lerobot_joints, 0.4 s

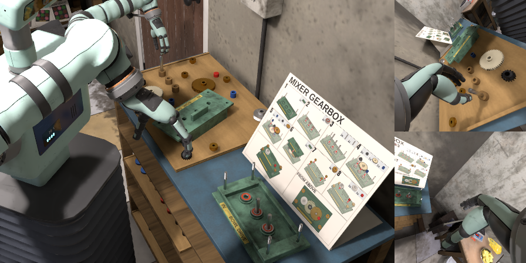R joints 126 70 -77 110 -118 107 -145, 431 -135 1312, 0 0 -100, 100 0 0, 81, tips 13 -10 103, 18 89 104, 3 90 105. L joints -50 51 64 71 147 -117 -52, 18 678 965, 0 0 -100, -86 51 0, 30, tips 12 -18 105, 20 -61 106, 5 -61 105. Torso joints 296. Base. Camera 711 -659 1848, -28 70 -65, 93 37 0
{"right_j1.pos": 125.8, "right_j2.pos": 69.6, "right_j3.pos": -76.7, "right_j4.pos": 109.8, "right_j5.pos": -118.0, "right_j6.pos": 106.8, "right_j7.pos": -145.3, "right_grip.pos": 100, "right_thumb_x.pos": 12.6, "right_thumb_y.pos": -10.3, "right_thumb_z.pos": 103.3, "right_index_x.pos": 17.8, "right_index_y.pos": 89.0, "right_index_z.pos": 104.3, "right_middle_x.pos": 3.4, "right_middle_y.pos": 89.6, "right_middle_z.pos": 105.3, "left_j1.pos": -49.7, "left_j2.pos": 51.2, "left_j3.pos": 63.9, "left_j4.pos": 71.4, "left_j5.pos": 146.9, "left_j6.pos": -117.3, "left_j7.pos": -52.4, "left_grip.pos": 37, "left_thumb_x.pos": 12.4, "left_thumb_y.pos": -17.9, "left_thumb_z.pos": 105.2, "left_index_x.pos": 20.4, "left_index_y.pos": -60.5, "left_index_z.pos": 105.8, "left_middle_x.pos": 5.1, "left_middle_y.pos": -60.5, "left_middle_z.pos": 105.4, "t1.pos": 296.2, "forward.pos": 0.0, "left.pos": 0.0, "turn_left.pos": 0.0}

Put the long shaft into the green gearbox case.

{"right_j1.pos": 125.8, "right_j2.pos": 69.5, "right_j3.pos": -76.7, "right_j4.pos": 109.8, "right_j5.pos": -118.1, "right_j6.pos": 106.9, "right_j7.pos": -145.2, "right_grip.pos": 100, "right_thumb_x.pos": 12.6, "right_thumb_y.pos": -10.3, "right_thumb_z.pos": 103.3, "right_index_x.pos": 17.8, "right_index_y.pos": 89.0, "right_index_z.pos": 104.3, "right_middle_x.pos": 3.4, "right_middle_y.pos": 89.6, "right_middle_z.pos": 105.3, "left_j1.pos": -47.1, "left_j2.pos": 50.0, "left_j3.pos": 62.5, "left_j4.pos": 70.0, "left_j5.pos": 143.7, "left_j6.pos": -116.3, "left_j7.pos": -54.4, "left_grip.pos": 38, "left_thumb_x.pos": 12.5, "left_thumb_y.pos": -17.7, "left_thumb_z.pos": 105.2, "left_index_x.pos": 20.3, "left_index_y.pos": -60.6, "left_index_z.pos": 105.8, "left_middle_x.pos": 5.1, "left_middle_y.pos": -61.1, "left_middle_z.pos": 105.4, "t1.pos": 296.2, "forward.pos": 0.0, "left.pos": 0.0, "turn_left.pos": 0.0}
